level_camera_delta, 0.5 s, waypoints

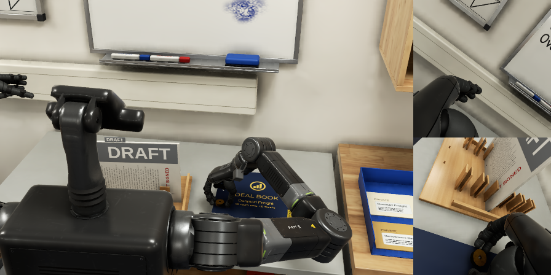R 36 894 1160, 0 100 -1, -91 1 42, 31, tips 15 24 124, 24 70 126, 7 69 126, -10 40 66, -21 39 59. L -508 571 1264, 85 30 43, 44 1 -90, 96, tips 15 12 123, 21 -106 124, 4 -106 125, -13 -107 122, -28 -104 102. Base. Camera 1823, 0 50 86, 100 1 0

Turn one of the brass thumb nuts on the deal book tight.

R498500501500425501474t500508500i500491499m500493499r500500499l500500500 L500501501 B500500500
